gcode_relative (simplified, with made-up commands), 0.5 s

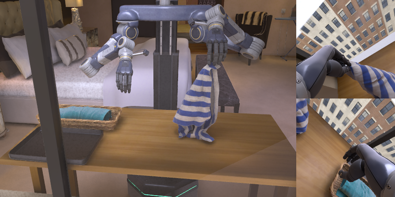R 434 -136 184, 13 0 -99, 98 17 12, 38, tips 15 20 124, 21 74 125, 4 73 125, -13 74 122, -27 76 109. L 552 239 356, 24 0 -97, -97 -1 -24, 0, tips 14 -40 124, 24 -48 125, 3 -50 126, -13 -47 121, -28 -49 109. Base. Camera 1648 150 617, -92 -14 -36, -15 99 -1

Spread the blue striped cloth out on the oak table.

T1 G91 G1 X0.3 Y31.2 Z-12.6 A0.0 B4.6 C-0.7 S38.0
T2 G91 G1 X-0.5 Y83.1 Z-82.9 A-0.3 B5.8 C-0.2 S0.0
